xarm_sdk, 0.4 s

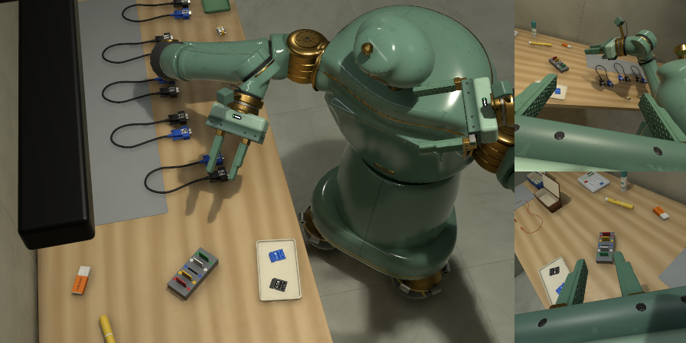R 599 -193 189, 82 14 -55, 19 -98 3, 36. L 390 109 330, 47 -83 -29, -85 -52 12, 110. Camera 1206 293 1241, -49 -33 -81, -55 84 0
right.set_servo_cartesian([598.6, -192.8, 188.8, 177.1, -56.3, 13.5])
right.set_gripper_position(278)
left.set_servo_cartesian([389.7, 109.0, 329.7, 158.5, -71.6, -38.2])
left.set_gripper_position(850)

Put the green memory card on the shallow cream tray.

right.set_servo_cartesian([664.3, -180.0, 121.7, 180.0, -50.9, 0.1])
left.set_servo_cartesian([389.8, 109.1, 329.5, 158.4, -71.6, -38.2])
